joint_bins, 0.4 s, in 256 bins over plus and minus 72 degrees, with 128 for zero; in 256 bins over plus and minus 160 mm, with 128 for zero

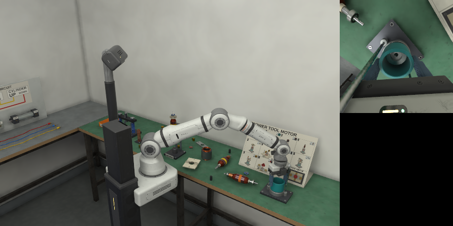R joints 45 61 61 0 58 73, 552 -503 876, 0 -1 -100, 88 -47 0, 73. Torso joints 528. Base. Camera -795 -1213 1899, 59 71 -38, 77 -64 -3

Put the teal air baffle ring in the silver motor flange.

128 129 127 128 127 128 147 128 128 128 128
